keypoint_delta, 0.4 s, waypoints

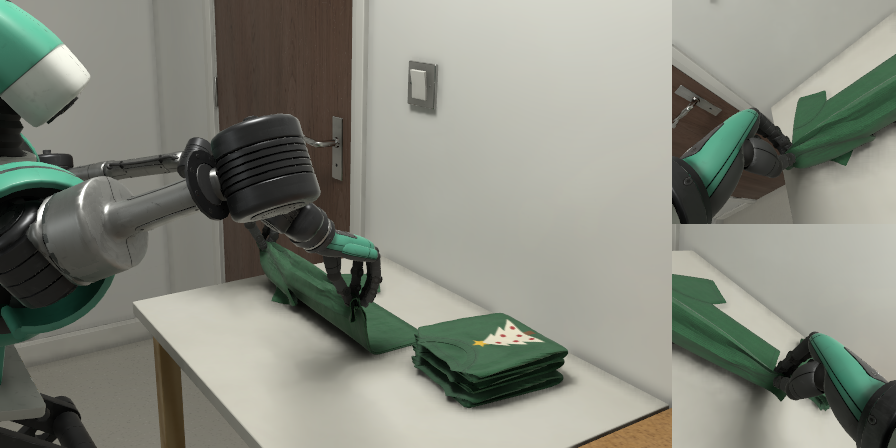R 33 489 1159, 14 99 9, 84 -17 51, 0, tips 15 35 125, 22 50 126, 5 51 126, -12 47 122, -28 49 109. L -128 491 1432, 15 99 8, -84 17 -51, 1, tips 16 -34 125, 21 -51 126, 7 -50 126, -12 -47 122, -28 -88 110. Base. Camera 593, 0 30 95, 100 -1 0

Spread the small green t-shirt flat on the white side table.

R471530482517496511509496506t504537481i496479490m500489494r500500500l500501500 L471530483516496510509496506t503463482i497522489m498512494r500500500l500500500 B500500500
